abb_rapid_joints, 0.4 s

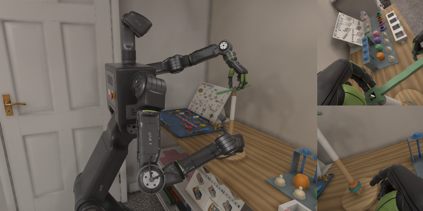R joints -17 29 23 121 81 -57 23, 397 -256 971, 19 85 -49, 98 -19 4, 47, tips 15 4 125, 16 89 126, 6 43 74, -10 40 66, -21 39 60. L joints 98 -4 -67 47 95 -80 -22, 551 -117 1186, -4 4 -100, -27 96 5, 26, tips 17 -24 126, 22 -66 126, 4 -65 125, -10 -40 66, -22 -39 60. Torso joints 474. Base. Camera -236 -947 1383, 38 89 -27, 92 -39 0
T_ROB_R: MoveAbsJ [-17.4,29.3,23.0,120.6,80.9,-57.2,23.4], vmax, fine, tool0;
T_ROB_R: g_MoveTo 47.3;
T_ROB_R: Set_thumb [15.3,3.9,124.8];
T_ROB_R: Set_index [15.5,89.0,125.6];
T_ROB_R: Set_middle [6.3,43.3,74.2];
T_ROB_R: Set_ring [-9.8,39.9,66.4];
T_ROB_R: Set_little [-21.3,39.3,60.1];
T_ROB_L: MoveAbsJ [97.9,-3.8,-67.2,46.5,95.1,-80.4,-22.2], vmax, fine, tool0;
T_ROB_L: g_MoveTo 26.2;
T_ROB_L: Set_thumb [17.3,-24.1,125.6];
T_ROB_L: Set_index [21.7,-65.8,125.6];
T_ROB_L: Set_middle [4.0,-64.9,124.7];
T_ROB_L: Set_ring [-9.7,-40.3,65.9];
T_ROB_L: Set_little [-21.7,-39.2,59.7];
Set_torso [474.0];
Set_base [0.0,0.0,0.0];

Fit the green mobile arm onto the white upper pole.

T_ROB_R: MoveAbsJ [-17.4,29.3,23.1,120.7,80.8,-57.2,23.6], vmax, fine, tool0;
T_ROB_R: g_MoveTo 46.8;
T_ROB_R: Set_thumb [15.5,4.4,124.8];
T_ROB_R: Set_index [15.5,88.9,125.6];
T_ROB_R: Set_middle [6.3,43.2,74.2];
T_ROB_R: Set_ring [-9.8,39.9,65.5];
T_ROB_R: Set_little [-21.0,39.3,60.2];
T_ROB_L: MoveAbsJ [96.7,-1.5,-71.8,50.7,96.8,-76.2,-20.8], vmax, fine, tool0;
T_ROB_L: g_MoveTo 11.7;
T_ROB_L: Set_thumb [18.0,-48.0,118.8];
T_ROB_L: Set_index [21.1,-54.6,122.6];
T_ROB_L: Set_middle [4.5,-54.5,120.5];
T_ROB_L: Set_ring [-9.8,-40.2,66.0];
T_ROB_L: Set_little [-21.5,-39.3,59.7];
Set_base [0.0,-0.2,0.0];
